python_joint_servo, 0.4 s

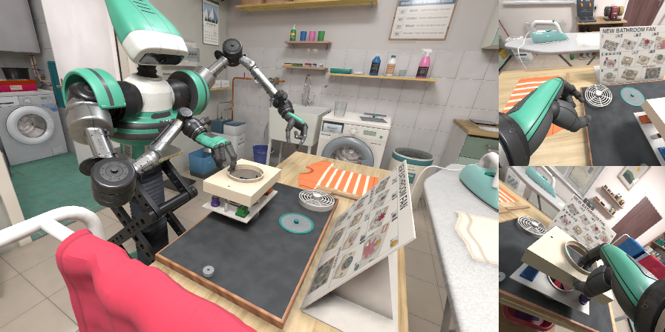R joints 63 25 -78 139 1 -113 79, 391 4 177, 38 -1 -93, 93 1 38, 21, tips 15 28 124, 24 64 126, 6 64 126, -10 43 56, -22 42 51. L joints -5 132 -14 112 16 14 148, 517 318 215, 10 -57 -81, -98 -18 0, 18, tips 15 -24 125, 15 -70 126, 7 -43 74, -10 -40 66, -21 -39 60. Torso joints 235. Base. Camera 813 -636 498, -43 82 -38, 87 48 5
right.servo_j([1.097, 0.443, -1.367, 2.418, 0.020, -1.971, 1.387])
right.gripper.move(0.021)
right.move_thumb(0.015, 0.028, 0.124)
right.move_index(0.024, 0.064, 0.126)
right.move_middle(0.006, 0.064, 0.126)
right.move_ring(-0.010, 0.043, 0.056)
right.move_little(-0.022, 0.042, 0.051)
left.servo_j([-0.095, 2.304, -0.236, 1.956, 0.283, 0.242, 2.577])
left.gripper.move(0.018)
left.move_thumb(0.015, -0.024, 0.125)
left.move_index(0.015, -0.070, 0.126)
left.move_middle(0.007, -0.043, 0.074)
left.move_ring(-0.010, -0.040, 0.066)
left.move_little(-0.021, -0.039, 0.060)
torso.move(0.235)
base.move(0.000, 0.000, 0.000)

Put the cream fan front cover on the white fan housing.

right.servo_j([1.054, 0.461, -1.455, 2.398, -0.064, -1.927, 1.437])
right.gripper.move(0.006)
right.move_thumb(0.017, 0.048, 0.118)
right.move_index(0.022, 0.053, 0.122)
right.move_middle(0.005, 0.053, 0.121)
right.move_little(-0.021, 0.041, 0.052)
left.servo_j([-0.097, 2.302, -0.236, 1.955, 0.282, 0.242, 2.576])
left.move_thumb(0.016, -0.024, 0.125)
left.move_ring(-0.010, -0.040, 0.065)
